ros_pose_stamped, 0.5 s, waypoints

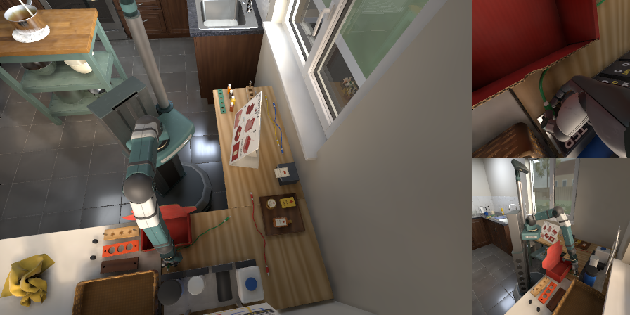R 462 -390 796, -3 -74 -68, 52 57 -64, 3, tips 18 33 107, 18 58 108, 6 45 62. Base. Camera 661 -209 2037, -23 38 -89, 78 62 6
pose: {position: {x: 0.4617, y: -0.3901, z: 0.7964}, orientation: {x: 0.254, y: 0.880, z: -0.390, w: 0.095}}
gripper: {position: 0.0031}
thumb: {thumb_x: 0.0176, thumb_y: 0.0335, thumb_z: 0.1067}
index: {index_x: 0.0184, index_y: 0.0578, index_z: 0.1080}
middle: {middle_x: 0.0063, middle_y: 0.0454, middle_z: 0.0624}
base: {forward: 0.0000, left: 0.0000, turn_left: 0.000}

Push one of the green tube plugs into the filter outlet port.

pose: {position: {x: 0.4666, y: -0.3897, z: 0.8002}, orientation: {x: 0.235, y: 0.899, z: -0.367, w: 0.045}}
gripper: {position: 0.0000}
thumb: {thumb_x: 0.0185, thumb_y: 0.0442, thumb_z: 0.1007}
index: {index_x: 0.0202, index_y: 0.0463, index_z: 0.1012}
middle: {middle_x: 0.0063, middle_y: 0.0455, middle_z: 0.0623}
base: {forward: 0.0000, left: 0.0000, turn_left: -0.001}
